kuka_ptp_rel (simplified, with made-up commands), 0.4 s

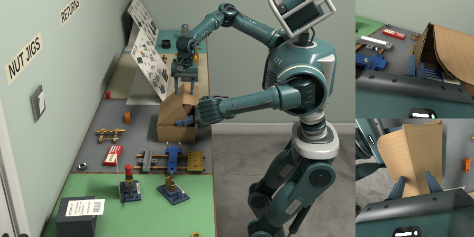R joints 114 18 -111 88 -68 78 -33, 485 -56 184, 3 -1 -100, 99 10 3, 53. L joints 82 15 -118 113 2 -102 121, 494 46 90, 96 10 -27, 11 -99 2, 3. Torso joints 415. Base. Camera 265 1689 985, 13 -88 -47, -99 -13 -2

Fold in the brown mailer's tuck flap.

R: PTP_REL {A1 -0.02, A2 -0.21, A3 0.00, A4 -0.10, A5 0.01, A6 0.23, A7 0.26}
R: GRIP(57.3)
L: PTP_REL {A1 -0.18, A2 0.06, A3 -0.02, A4 0.10, A5 -0.24, A6 -0.15, A7 -0.01}
L: GRIP(3.2)
